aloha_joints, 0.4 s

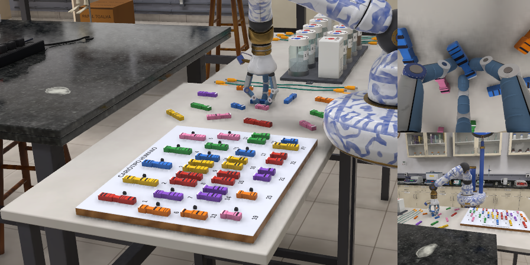R joints -13 62 -58 101 63 56 73, 482 -222 864, 0 -1 -100, -82 -57 1, 21, tips 0 -19 145, 16 9 145, -16 9 145. Torso joints 579. Base. Camera -128 1631 1506, 38 -85 -35, -92 -39 -5
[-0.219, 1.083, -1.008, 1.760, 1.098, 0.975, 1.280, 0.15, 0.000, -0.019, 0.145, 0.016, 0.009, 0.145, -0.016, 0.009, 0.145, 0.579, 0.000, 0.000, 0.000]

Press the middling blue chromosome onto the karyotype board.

[-0.220, 1.082, -1.009, 1.760, 1.098, 0.975, 1.281, 0.03, 0.000, -0.017, 0.145, 0.011, 0.007, 0.144, -0.012, 0.007, 0.144, 0.579, 0.000, 0.000, 0.000]
